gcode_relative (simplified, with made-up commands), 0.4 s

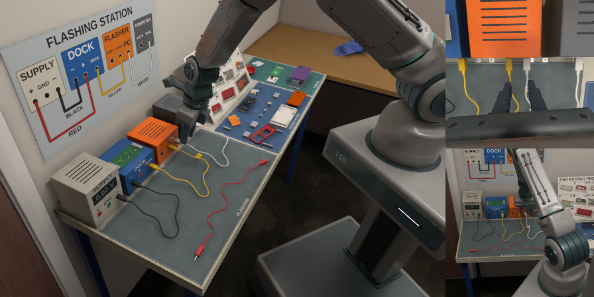R 452 -378 83, 14 -14 -98, -75 -66 -1, 27. Base. Camera 720 321 666, -37 -67 -64, -89 45 5

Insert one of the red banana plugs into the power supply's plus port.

G91 G1 X3.9 Y77.1 Z13.7 A-1.8 B-1.7 C15.3 S26.7
